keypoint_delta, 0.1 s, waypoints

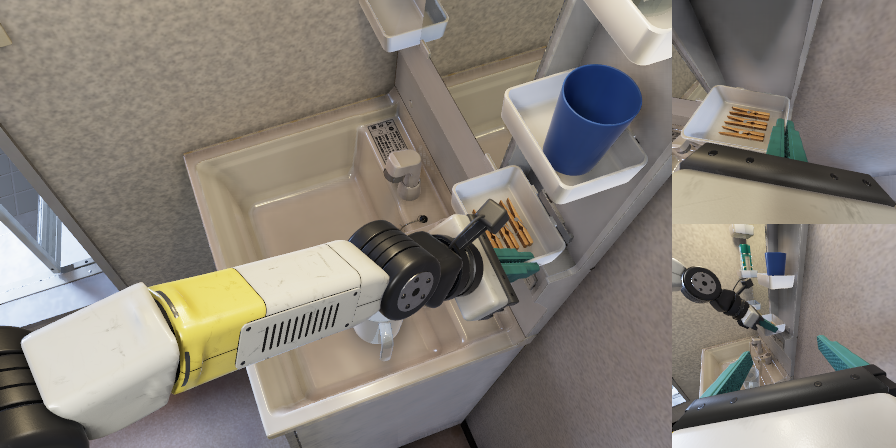R 216 631 53, 17 28 94, 97 -24 -11, 110. L 224 734 329, 69 65 31, 34 8 -94, 3. Camera 1915, -1 88 47, 100 1 0

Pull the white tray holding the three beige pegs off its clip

R500500500500500501500500501 L483501495499499503502500495
